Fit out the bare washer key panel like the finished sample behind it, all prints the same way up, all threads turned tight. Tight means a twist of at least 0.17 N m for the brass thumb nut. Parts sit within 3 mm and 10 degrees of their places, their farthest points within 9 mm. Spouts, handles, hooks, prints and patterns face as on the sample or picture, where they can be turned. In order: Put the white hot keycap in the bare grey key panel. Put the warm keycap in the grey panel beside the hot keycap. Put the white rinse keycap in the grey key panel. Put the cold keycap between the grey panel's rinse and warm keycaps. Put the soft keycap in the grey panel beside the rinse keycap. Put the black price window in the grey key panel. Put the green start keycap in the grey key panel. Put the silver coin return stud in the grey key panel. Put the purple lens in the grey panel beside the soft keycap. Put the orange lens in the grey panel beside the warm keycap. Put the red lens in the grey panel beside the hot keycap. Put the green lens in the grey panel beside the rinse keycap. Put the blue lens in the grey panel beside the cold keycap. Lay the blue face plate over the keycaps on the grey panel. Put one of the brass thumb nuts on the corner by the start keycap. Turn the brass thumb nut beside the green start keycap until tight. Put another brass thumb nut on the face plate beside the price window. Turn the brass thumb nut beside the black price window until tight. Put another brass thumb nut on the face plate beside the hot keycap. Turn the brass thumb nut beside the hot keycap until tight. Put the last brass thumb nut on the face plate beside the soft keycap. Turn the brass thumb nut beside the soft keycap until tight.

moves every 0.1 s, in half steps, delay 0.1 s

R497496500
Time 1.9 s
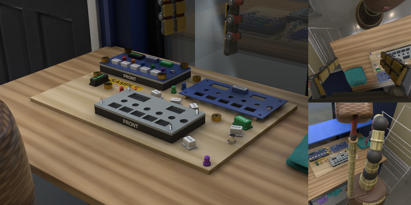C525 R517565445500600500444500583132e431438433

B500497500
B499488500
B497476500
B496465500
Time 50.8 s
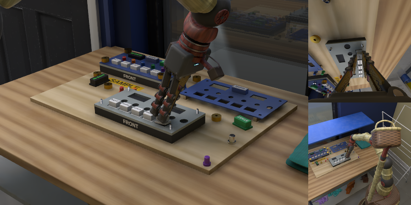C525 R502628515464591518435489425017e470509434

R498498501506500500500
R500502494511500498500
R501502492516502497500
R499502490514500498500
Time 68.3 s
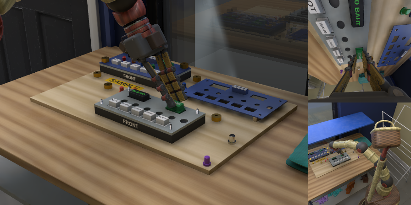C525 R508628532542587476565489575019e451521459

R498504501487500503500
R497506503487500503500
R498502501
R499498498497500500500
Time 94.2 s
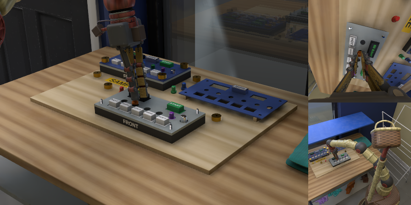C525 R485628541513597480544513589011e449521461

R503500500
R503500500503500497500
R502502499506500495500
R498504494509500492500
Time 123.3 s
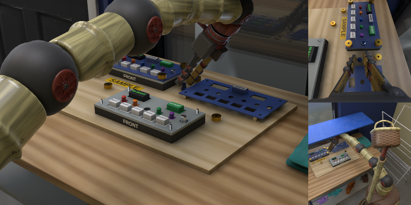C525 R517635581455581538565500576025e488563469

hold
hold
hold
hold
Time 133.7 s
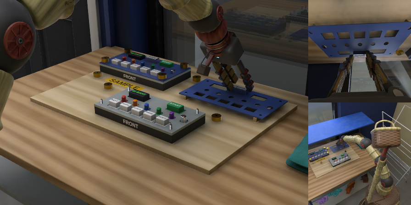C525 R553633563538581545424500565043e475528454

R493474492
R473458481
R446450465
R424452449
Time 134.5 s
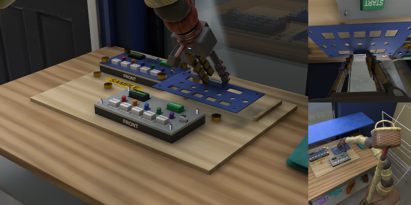C525 R531621549539580545425500566043e459509439

R415476444
R434480457
R457486471
R480494486
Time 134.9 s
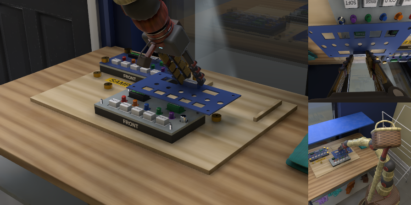C525 R517617540539581545425500566043e451503431

R492496494
hold
hold
hold
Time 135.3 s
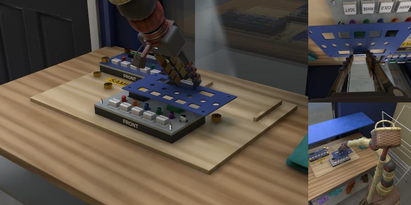C525 R516618539539581544425500566043e451503430

R490496498
R479502500
R457508503
R440514504
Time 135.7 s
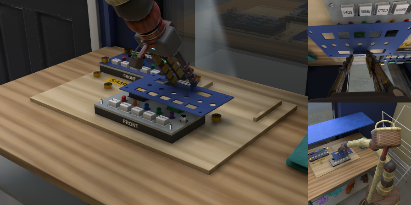C525 R512619540539581544425500566043e449503430

R430518505
R430518505
R446514502500498500500
R466506500
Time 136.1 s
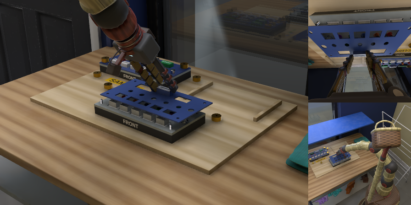C525 R499623541539581544425501566043e444505430

R485500497
hold
hold
hold
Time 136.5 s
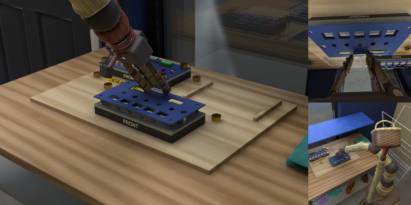C525 R497624541539581544424500565043e443505430

hold
R497496497
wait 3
R500498497
R500502497
R499506498
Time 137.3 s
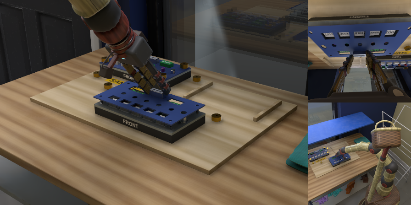C525 R497624541539581544424500565043e443506430

R497504497
R497500497
hold
hold
R500500497
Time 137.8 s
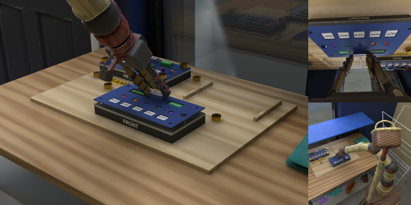C525 R497626541539581544424500565043e443507431

R500506497
R500508497
R497506497
R499502496
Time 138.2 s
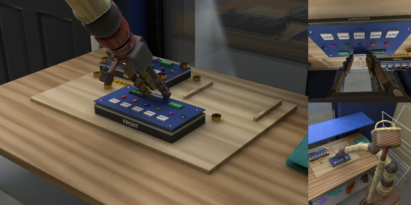C525 R497627541539581544424500565043e444508431

R499500496
hold
hold
R499498498502502499510
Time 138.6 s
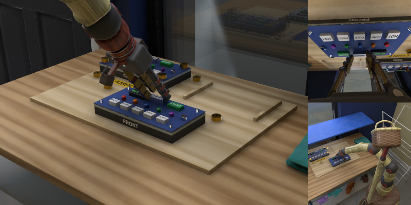C525 R497628541539581544424500565043e444508431

R499498498502500499505
R499496498500500500500
hold
hold
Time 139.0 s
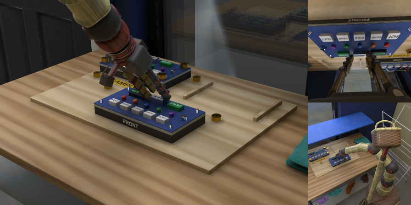C525 R497628541539581545424500566044e444508432

R499498496
R499494496
R499486496
R502470496
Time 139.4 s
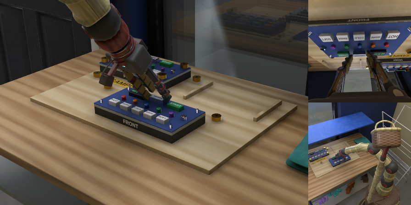C525 R497628541539581544425500566048e443508431

R508456493498502501500
R531454487494508508489
R563466475487518519500
R586482465483524526500
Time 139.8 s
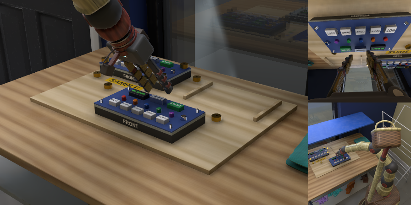C525 R501621539538583541427500568048e446503431

R595490463481526527500
R592494463481528524500
R592500463480530523500
R582514469482526519500
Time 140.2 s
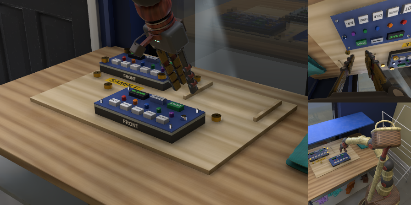C525 R520619533527593523441497581037e458506436

R567534479488518513500
R545548490492510507500
R527550498
R513542502499502498500
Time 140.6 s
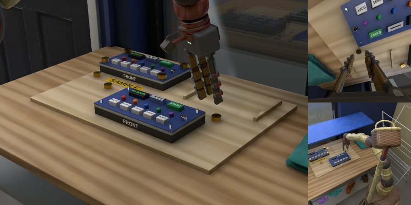C525 R532627530520597512451499587037e467513443

R506530500
R503514500
R502502499
hold
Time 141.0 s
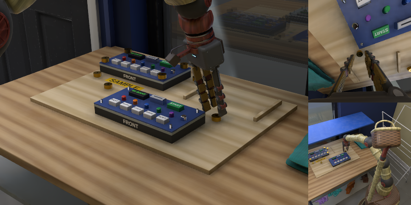C525 R534633531521597512451500587037e468516445

hold
R503506500502502499500
R507516502502504499500
R506520500
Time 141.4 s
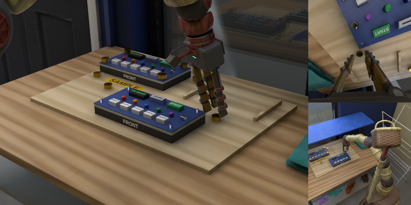C525 R534635531522597512452500588037e469517446

R504516499500500500479
hold
R500500497
hold
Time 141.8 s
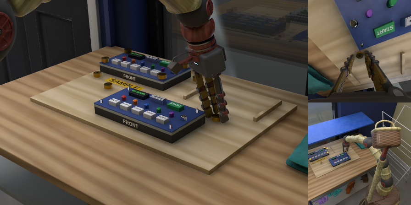C525 R535638531522597512452500588032e469518446

hold
hold
hold
hold
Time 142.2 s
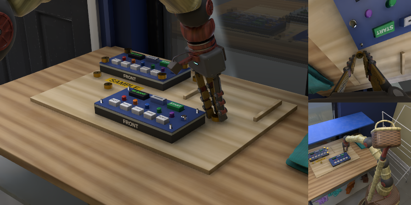C525 R535638531522597512452500588024e470518446

R499494498500500500490
R499488498
R499478498500498500500
R493462495498486501500
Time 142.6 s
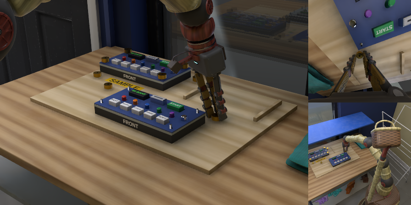C525 R535636531522597512452500588024e469518446

R483450493500470503500
R469448492498442504500
R460454490497416503500
R457466490498406501500
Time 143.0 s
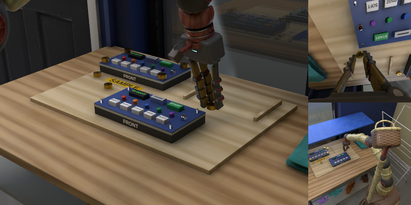C525 R529627530515597517424500565024e467512441

R458474491503412500500
R468484493503434500500
R479488494503458500500
R489494496502480499500
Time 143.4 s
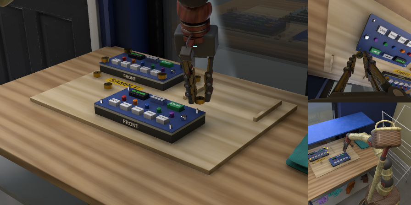C525 R523624529506597524403500522024e465508436

hold
hold
hold
R498500489501500502500
R497506481
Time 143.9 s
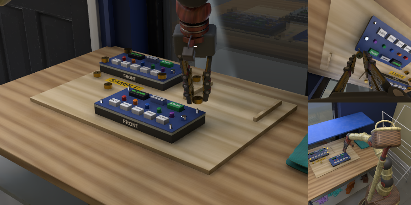C525 R522624529505597524402501519024e465508436

R497508484
R498508491
R499504498
R499504498
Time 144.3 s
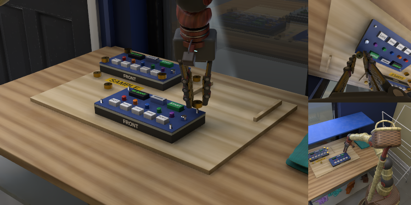C525 R522626527505597525402500519024e465508435

R500500497
R500500497
hold
hold
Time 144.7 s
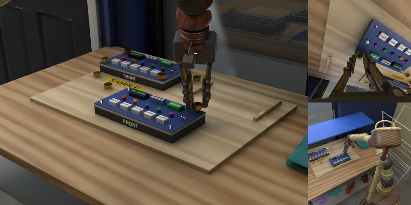C525 R522627527505597525402500519024e466508436

hold
R497498497
R499500496
R500502497
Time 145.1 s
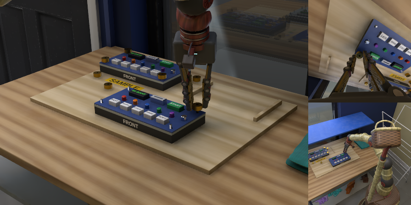C525 R522628527505597525402500519024e466508436

R500500497
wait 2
R499496498500500500510
R499496498500500500506
hold
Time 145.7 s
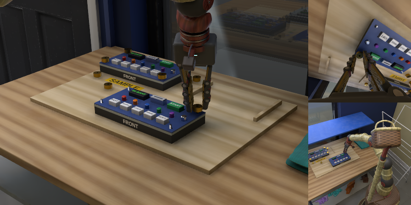C525 R522628527505597524402500519024e466509436

hold
hold
hold
hold
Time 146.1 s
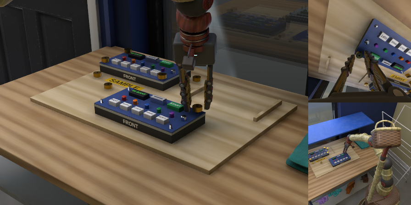C525 R522628527505597524402500519034e466509436

hold
R499496496
R500488494
R499480493502494499500
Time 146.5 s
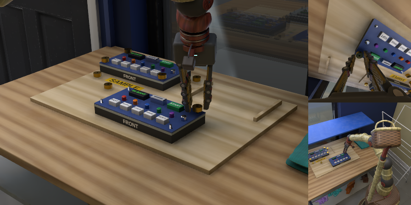C525 R522628527505597524402500519030e466508436

R499476493496468493500
R496478493493440485500
R497484497489416481500
R499492496487402479500
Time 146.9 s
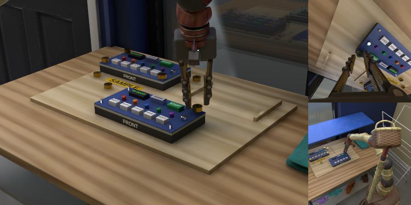C525 R522625526505597523401507492030e465507435

R500496497487396479500
R500496497487396479500
R497496497487396482500
R497496497487396482500
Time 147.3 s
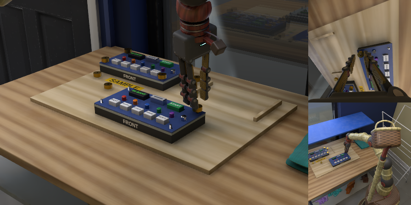C525 R522624526504598517432516428030e465509437

R499496498487396485500
R499494498487396485500
R499496498487396488500
R499498498488396489500
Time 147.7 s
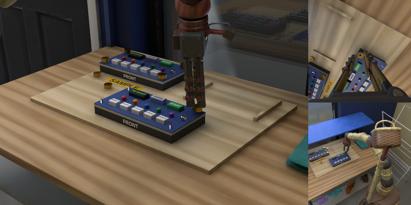C525 R522624526505599511499511401030e466510440

R500498497488400492500
R499500496489408494500
R500504497493436495500
R499506498497466497500
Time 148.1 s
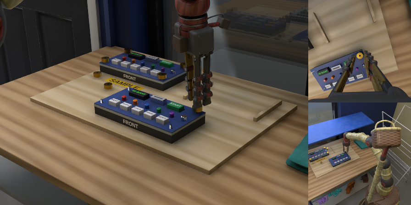C525 R522625526504600506561502421030e466512442

R500504497
hold
R500496497500500500500
hold
